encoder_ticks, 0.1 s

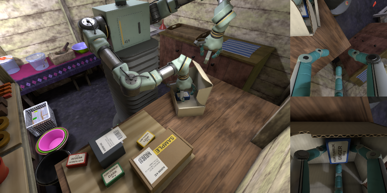R joints 64 4 -82 90 92 -100 0, 448 115 847, 6 21 -98, -42 89 16, 65, tips 0 -41 146, 35 20 146, -35 20 146. L joints 120 39 -128 104 145 -104 81, 439 286 1035, -22 22 -95, -97 6 24, 57, tips 0 37 147, 31 -18 146, -32 -18 146. Torso joints 397. Base. Camera 809 -439 1435, -60 42 -68, 62 78 -6
2780,2088,1110,3077,3099,914,2046,65,0,-41,146,35,20,146,-35,20,146,3418,2490,590,3237,3693,869,2968,57,0,37,147,31,-18,146,-32,-18,146,397,0,0,2048

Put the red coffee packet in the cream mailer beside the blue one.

2815,2093,1113,3105,3141,892,2079,65,0,-42,146,35,21,146,-35,20,146,3418,2490,590,3237,3693,869,2968,57,0,37,146,32,-19,146,-32,-18,147,397,0,0,2048
